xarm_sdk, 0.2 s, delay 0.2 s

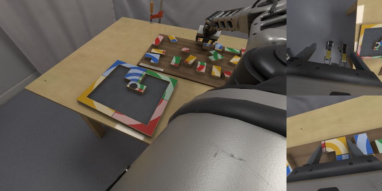R 337 -840 802, 24 -62 -75, -94 -35 0, 78. L 388 111 1068, 0 0 -100, 0 -100 0, 110. Base. Head -46 52. Camera 93 -55 1189, 43 -44 -78, -72 -70 0
right.set_servo_cartesian([337.4, -839.8, 802.4, -179.9, -41.6, -69.4])
right.set_gripper_position(603)
left.set_servo_cartesian([388.4, 111.2, 1067.9, 180.0, 0.0, 0.1])
left.set_gripper_position(850)
base.move(0.0, 0.0, 0.0)
head.move(-45.7, 51.6)

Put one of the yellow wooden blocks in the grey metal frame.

right.set_servo_cartesian([346.0, -788.5, 828.1, -180.0, -41.5, -54.0])
right.set_gripper_position(526)
left.set_servo_cartesian([388.0, 111.6, 1068.1, 180.0, 0.0, 0.1])
head.move(-45.6, 51.5)
